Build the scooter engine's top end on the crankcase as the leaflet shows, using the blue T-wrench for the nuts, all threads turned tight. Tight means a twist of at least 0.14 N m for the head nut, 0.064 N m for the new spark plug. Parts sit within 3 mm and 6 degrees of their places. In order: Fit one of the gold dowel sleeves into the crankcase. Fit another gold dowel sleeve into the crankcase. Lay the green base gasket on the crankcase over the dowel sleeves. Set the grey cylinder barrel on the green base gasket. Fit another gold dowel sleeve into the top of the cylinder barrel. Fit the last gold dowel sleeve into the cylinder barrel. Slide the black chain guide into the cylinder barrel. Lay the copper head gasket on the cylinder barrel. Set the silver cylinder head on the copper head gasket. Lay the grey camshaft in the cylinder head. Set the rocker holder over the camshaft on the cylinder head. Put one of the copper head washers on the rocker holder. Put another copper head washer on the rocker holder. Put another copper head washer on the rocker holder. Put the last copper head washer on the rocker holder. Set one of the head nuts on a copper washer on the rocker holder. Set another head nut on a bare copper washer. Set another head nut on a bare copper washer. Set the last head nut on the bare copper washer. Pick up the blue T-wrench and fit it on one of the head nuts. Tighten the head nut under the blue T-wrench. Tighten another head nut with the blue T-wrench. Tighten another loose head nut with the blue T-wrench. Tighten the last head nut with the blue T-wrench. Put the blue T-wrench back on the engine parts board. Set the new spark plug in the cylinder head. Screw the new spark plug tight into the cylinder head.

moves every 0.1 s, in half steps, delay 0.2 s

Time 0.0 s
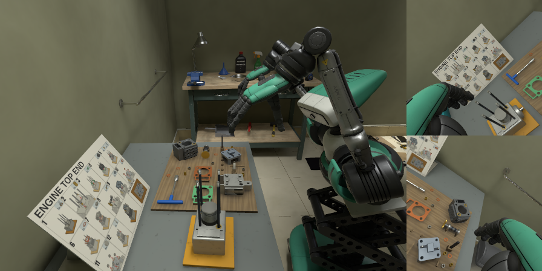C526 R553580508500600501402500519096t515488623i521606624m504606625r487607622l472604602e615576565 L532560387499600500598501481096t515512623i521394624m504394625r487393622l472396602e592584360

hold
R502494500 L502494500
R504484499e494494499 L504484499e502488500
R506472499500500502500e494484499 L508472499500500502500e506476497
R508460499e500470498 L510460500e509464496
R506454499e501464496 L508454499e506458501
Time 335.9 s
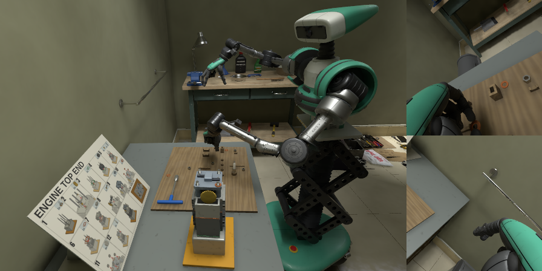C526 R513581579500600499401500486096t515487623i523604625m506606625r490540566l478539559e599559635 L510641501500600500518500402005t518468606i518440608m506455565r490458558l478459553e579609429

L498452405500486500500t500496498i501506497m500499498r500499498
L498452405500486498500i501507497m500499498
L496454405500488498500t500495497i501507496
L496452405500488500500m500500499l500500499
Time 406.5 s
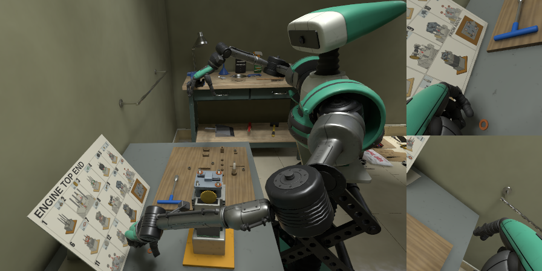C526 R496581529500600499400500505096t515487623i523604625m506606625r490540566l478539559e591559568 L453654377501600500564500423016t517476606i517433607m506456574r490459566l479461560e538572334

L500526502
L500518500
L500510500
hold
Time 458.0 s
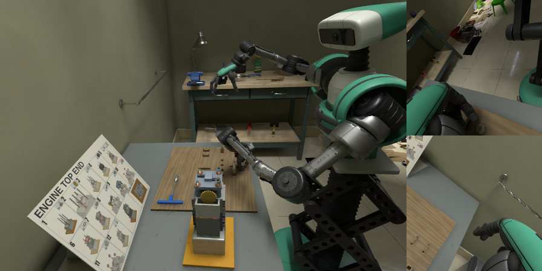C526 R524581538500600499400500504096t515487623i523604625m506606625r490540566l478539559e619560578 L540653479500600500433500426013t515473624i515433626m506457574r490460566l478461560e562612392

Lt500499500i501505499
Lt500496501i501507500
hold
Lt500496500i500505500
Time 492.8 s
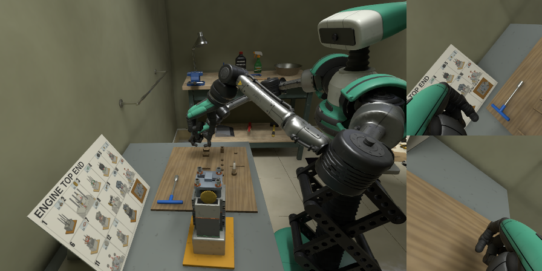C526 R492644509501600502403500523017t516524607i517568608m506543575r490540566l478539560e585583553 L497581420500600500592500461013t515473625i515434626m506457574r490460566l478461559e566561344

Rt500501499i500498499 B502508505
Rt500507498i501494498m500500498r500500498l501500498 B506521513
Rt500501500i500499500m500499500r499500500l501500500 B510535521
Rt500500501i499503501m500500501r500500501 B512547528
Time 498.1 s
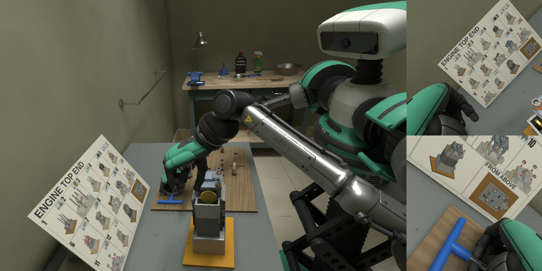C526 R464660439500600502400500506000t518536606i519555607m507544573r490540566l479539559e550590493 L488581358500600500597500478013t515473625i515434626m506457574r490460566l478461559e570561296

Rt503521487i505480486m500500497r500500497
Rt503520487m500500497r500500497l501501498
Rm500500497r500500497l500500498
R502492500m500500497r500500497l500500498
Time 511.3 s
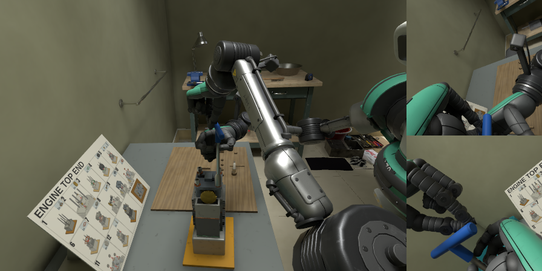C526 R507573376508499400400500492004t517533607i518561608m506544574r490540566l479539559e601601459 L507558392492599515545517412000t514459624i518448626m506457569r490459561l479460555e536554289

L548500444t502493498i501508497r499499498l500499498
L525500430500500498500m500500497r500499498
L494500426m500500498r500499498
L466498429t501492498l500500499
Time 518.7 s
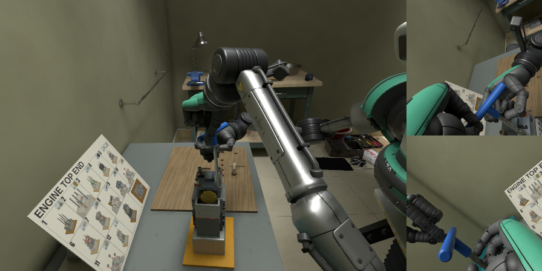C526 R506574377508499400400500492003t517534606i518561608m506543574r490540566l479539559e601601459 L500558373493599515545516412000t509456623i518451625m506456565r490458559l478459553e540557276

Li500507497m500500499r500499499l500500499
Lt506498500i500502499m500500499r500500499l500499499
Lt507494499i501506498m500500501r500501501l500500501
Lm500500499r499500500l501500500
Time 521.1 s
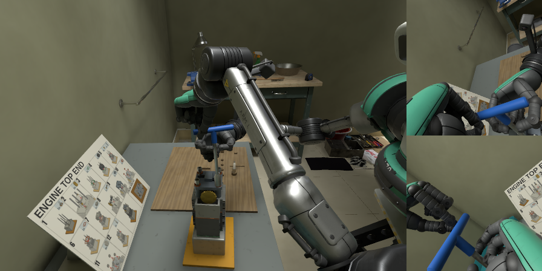C526 R507573377508499400400500492003t517534606i518561608m506543574r490540566l479539559e601601459 L497558378492599515545517412000t511458623i519450625m506456569r490459561l479460555e538556281

L499498525
L500500520
Rm500501502 Li501500500
hold
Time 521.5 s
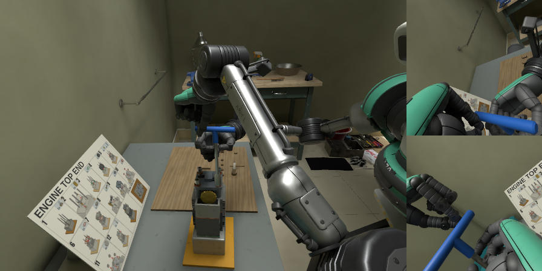C526 R507573377508499400400500492003t517534606i518561608m506543574r490540566l479539559e601601459 L497558382492599515545517412000t511459623i519451625m506456569r490459561l479460555e537555284

hold
hold
Lt502498499
L503500506
L505500515
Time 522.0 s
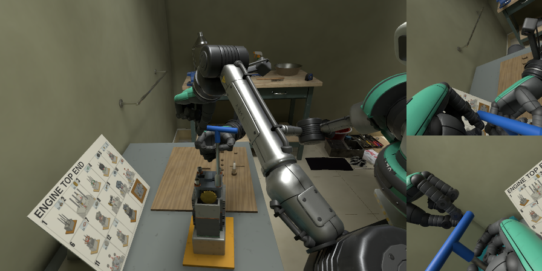C526 R507573377508499400400500492004t517533606i518561608m506544575r490540566l479539559e601602459 L497558382492599515545517412000t511459623i520450625m506456569r490459561l479460555e537555285

L508500523
Rm499499500 L513498524
L512498518i500499500
L508498509
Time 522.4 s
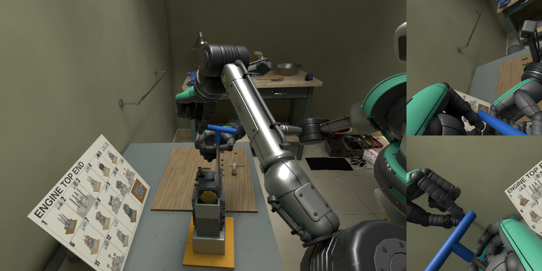C526 R507573377508499400400500492004t517533606i518561608m506544575r490540566l479539559e601602459 L498558386492599515545517412000t511459623i520451625m506456569r490459561l479460555e537555287

hold
Rm500500499
hold
L505500505
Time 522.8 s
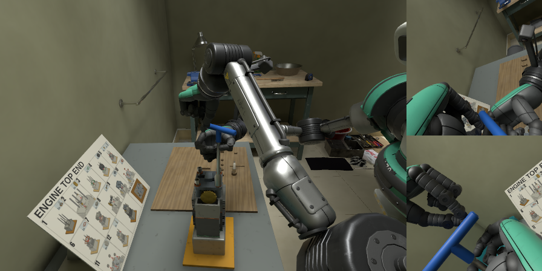C526 R507573376508499400400500492003t517533607i518560608m506543575r490540566l479539559e601602459 L499558387492599515545517412000t511459623i520451625m506456569r490459561l479460555e536554288

L508500509
Rm501500500 L510500510
hold
hold
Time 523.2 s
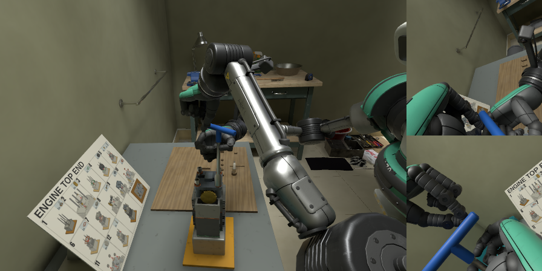C526 R507573376508499400400500492004t517533607i518560608m506543574r490540566l479539559e601602459 L499558388492599515545517412000t511459623i520451625m506456569r490459561l479460555e536554288

hold
hold
hold
L510498508
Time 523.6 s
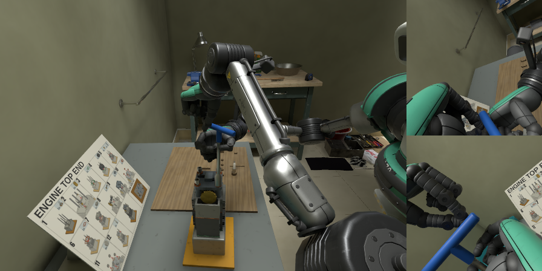C526 R507573376508499400400500492004t517533607i518560608m507543574r490540566l479539559e601602459 L500558388492599515545517412000t511459623i520451625m506456569r490459561l479460555e536554288

L517498513
Rt500501499 L516500511
hold
hold
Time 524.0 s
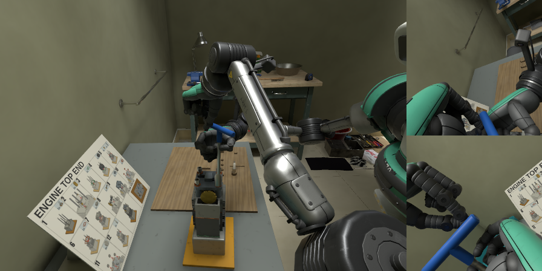C526 R507573376508499400400500492004t517533607i518560608m507543574r490540566l479539559e601602459 L501558389492599515545517412000t511459623i520451625m506456569r490459561l479460555e536554289

hold
hold
hold
Rt501502499
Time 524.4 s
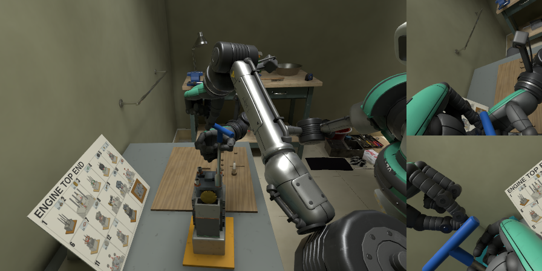C526 R507573376508499400400500492004t517533607i518560608m507543574r490540566l479539559e601601459 L502558389492599515545517412000t511459623i520451625m506456569r490459561l479460555e536554289

hold
L498498500
L486496490
L481482483
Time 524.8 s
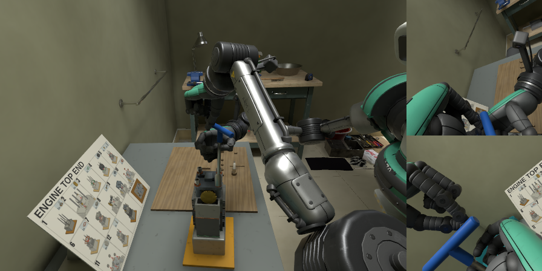C526 R507573376508499400400500492004t518533607i518560608m507543574r490540566l479539559e601602459 L502558389492599515545517412000t511459623i520451625m506456569r490459561l479460555e536554289

L480456479
R500500502t500502499 L474460472
R501500504500504500500t499501499 L461498455e507500474
Rt499499500 L458528449
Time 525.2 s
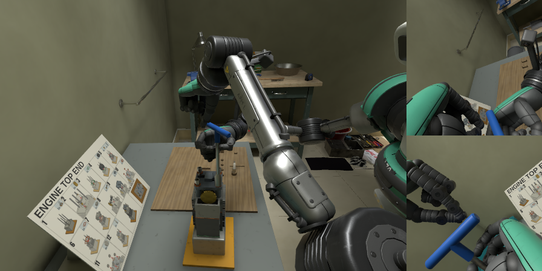C526 R507573377508499400400500492003t518534606i518560608m507543574r490540566l479539559e601601459 L498552386492599515545517412000t512458622i520449625m506456569r490459561l479460555e536552289

L466530460
R502500500t500499501 L479520475
L490508492
hold
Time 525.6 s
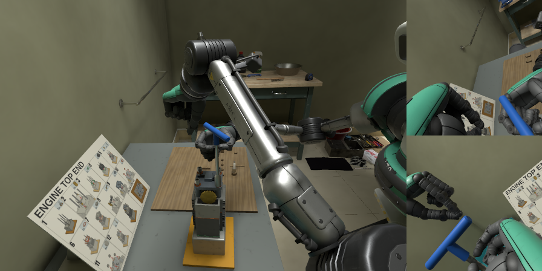C526 R506573377506499400400501494003t517534606i518560608m507543574r490540566l479539559e602601460 L490556376492599515545517412000t512458622i520449625m506456569r490459561l479460555e538555283

hold
hold
Lt502498500i500501500
R500498498
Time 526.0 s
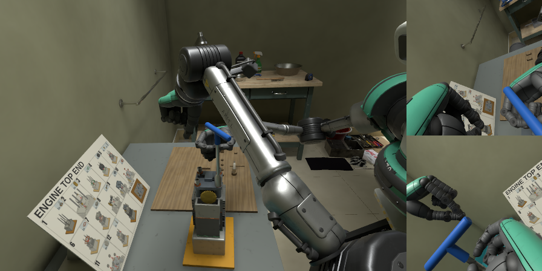C526 R507573378506499400400500494003t517534606i518560608m507543574r490540566l479539559e602601460 L489557376492599515545517412000t512458622i520449625m506456569r490459561l479460555e538555283

R500498498
L502500500i499502499
R502500498 Lt502498499
hold
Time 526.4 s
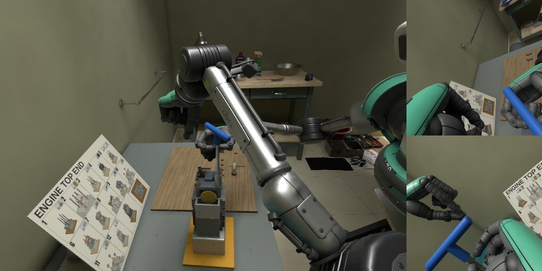C526 R507573377506499400400500494003t517534606i518560608m507543574r490540566l479539559e602601459 L489557376492599515545517412000t512458623i520449626m506456569r490459561l479460555e538555283

hold
hold
hold
hold
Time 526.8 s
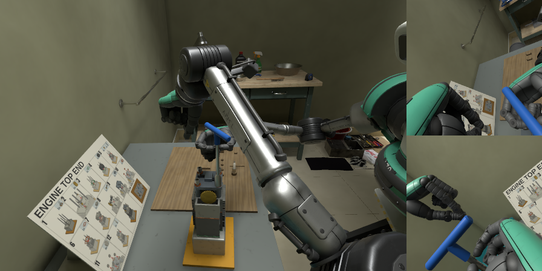C526 R507573377506499400400500494003t518534606i518560608m507543574r490540566l479539559e602601459 L489557376492599515545517412000t512458622i519449625m506456569r490459561l479460555e538555283

hold
hold
hold
hold
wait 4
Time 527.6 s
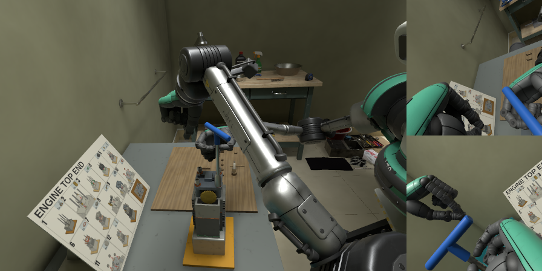C526 R507573377506499400400500494003t518534606i518560608m507543574r490540566l479539559e602601459 L489557376492599515545517412000t512458622i519449625m506456569r490459561l479460555e538555283

hold
hold
hold
hold
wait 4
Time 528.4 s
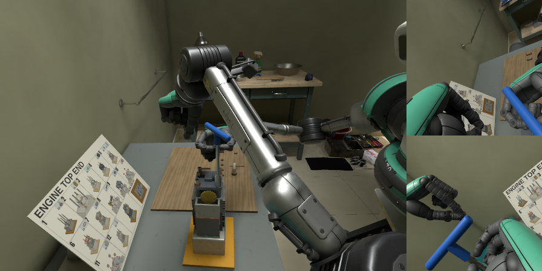C526 R507573377506499400400500494003t518534606i518560608m507543574r490540566l479539559e602601459 L489557376492599515545517412000t512458622i519449625m506456569r490459561l479460555e538555283

R500498498
hold
R502500498
Rt500503500i500498500
Rt500505500i501495500 Lt501498500
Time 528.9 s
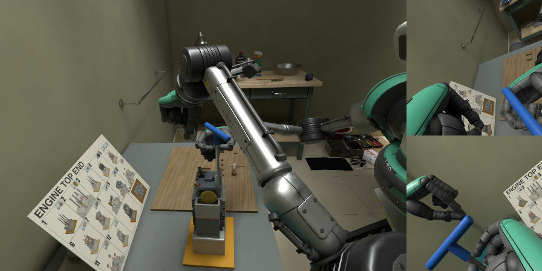C526 R507573377506499400400500494003t518534606i518560608m507543574r490540566l479539559e602601459 L489557376492599515545517412000t512458622i519449625m506456569r490459561l479460555e538555283

R500498500
Rt500501500i500500501
Rt501506496i501493496m500500499r500500499l500500499 Lt502498499
Rt502514490i503485490m500500497r500500497l501500498
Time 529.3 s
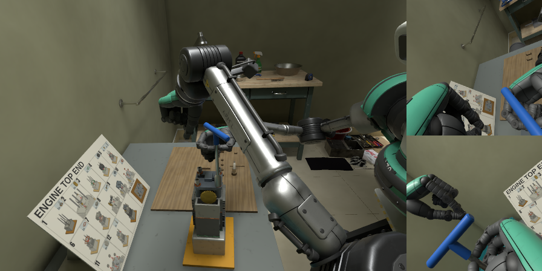C526 R507573377506499400400500494000t517537607i519558608m507543574r490540566l479539559e602601459 L489557376492599515545517412000t511458623i519449625m506456569r490459561l479460555e538555283

Rt503519486i504480485l501500497
R500494500i504482487m500500497r500500497
R500490500t503519488i504481487m500500497r500500497l501500497
Rt503518489m500500497r500500497
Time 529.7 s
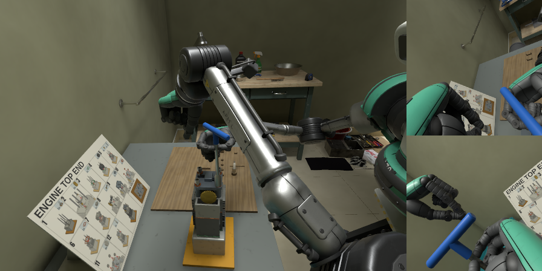C526 R507573377506499400400500494000t518539604i519556607m507543571r490540563l479539557e602601459 L489557376492599515545517412000t512458622i519449625m506456569r490459561l479460555e538555283

Rm500500497r500500497l500500498
R502496500m500500497r500501497l500500498
hold
Rm500500497r500501498l500501498
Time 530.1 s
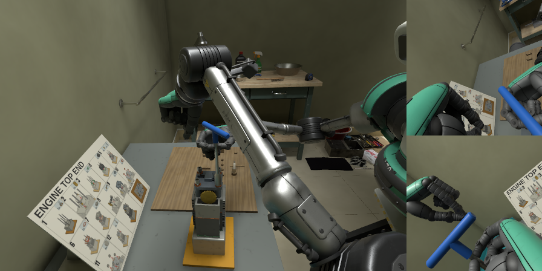C526 R507572377506499400400501494000t518539604i519556607m507544567r490540560l479539554e601601460 L489557376492599515545517412000t512458622i519449625m506456569r490459561l479460555e538555283

hold
hold
Rm500501499r499501499l500501499
hold
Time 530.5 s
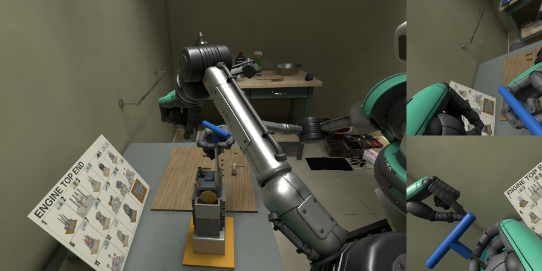C526 R507572377506499400400501494000t518539604i519556607m507544564r491541557l479540552e601601460 L489557376492599515545517412000t512458622i519449625m506456569r490459561l479460555e538555283

hold
Rr500502499l500501500
hold
hold
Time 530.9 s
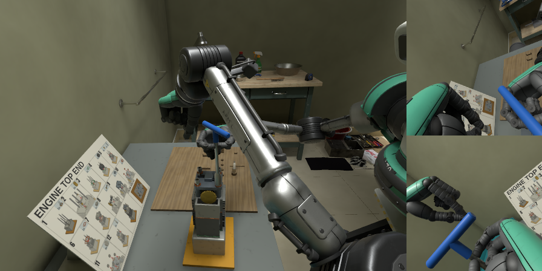C526 R507572377506499400400501494000t518539604i519556607m507545563r490542556l478541551e601601460 L489557376492599515545517412000t512458622i519449625m506456569r490459561l479460555e538555283

hold
hold
hold
hold
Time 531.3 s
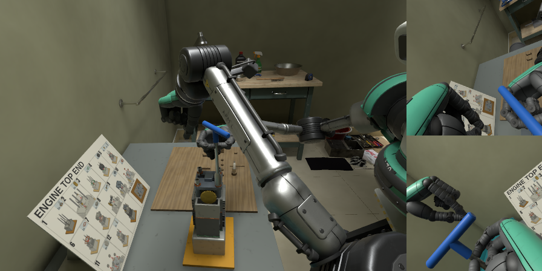C526 R507572377506499400400501494000t518539604i519556607m507545563r490543556l478542551e601601460 L489557376492599515545517412000t512458622i519449625m506456569r490459561l479460555e538555283

hold
hold
hold
hold
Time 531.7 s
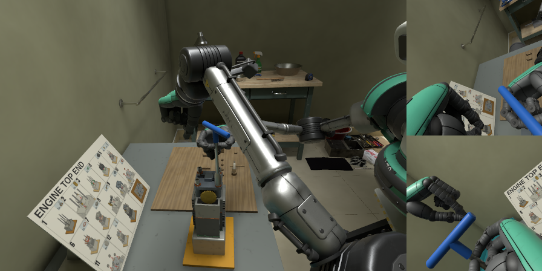C526 R507572377506499400400501494000t518539604i519556607m507545563r490543556l478542551e601601460 L489557376492599515545517412000t512458622i519449625m506456569r490459561l479460555e538555283

R500490500
R500480500500500502500
R497472505
R492470512500502502500
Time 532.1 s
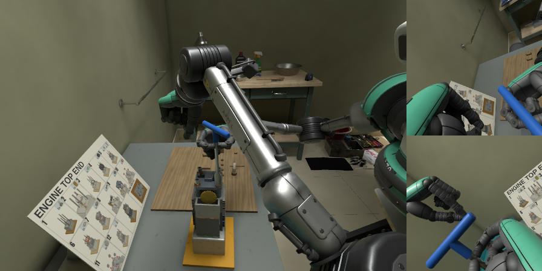C526 R507571377506499400400500494000t518539604i519556607m507545563r490543556l478542551e601600460 L489557376492599515545517412000t512458622i519449625m506456569r490459561l479460555e538555283

R481480528t503518490i504480486
R471492542501502504500e492492500
R466498547501502504500
R466498547501504504500
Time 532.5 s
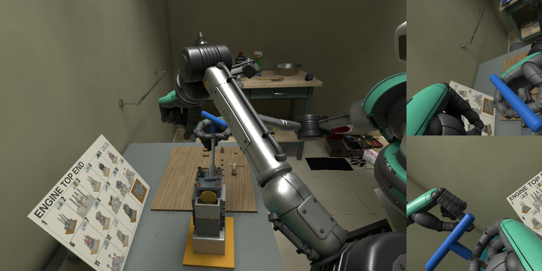C526 R504566380505500400400499495000t517539604i519556607m507545563r490543556l478542551e599598460 L489557376492599515545517412000t512458622i519449625m506456569r490459561l479460555e538555283

R469500542501504504500
R475498537
R486498521
hold
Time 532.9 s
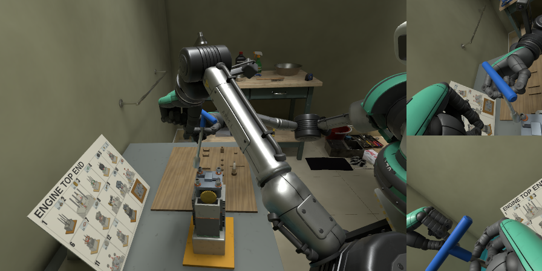C526 R497567390503500400400496497000t516539605i519555607m507545563r490543556l478542551e597597459 L489557376492599515545517412000t512458622i519449625m506456569r490459561l479460555e538555283

hold
hold
R499504496503498495500
R499506492504494489500
